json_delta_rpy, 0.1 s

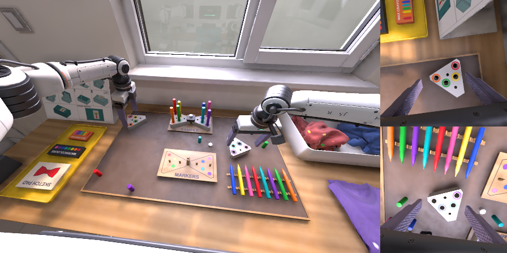R 493 -190 77, 17 1 -98, -6 100 0, 111. L 611 366 80, -1 16 -99, 100 0 -1, 112. Base. Camera 149 8 528, 68 6 -73, 9 -100 0

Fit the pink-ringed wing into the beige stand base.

{"left": {"position": {"x": 0.5, "y": 0.6, "z": -0.1}}}
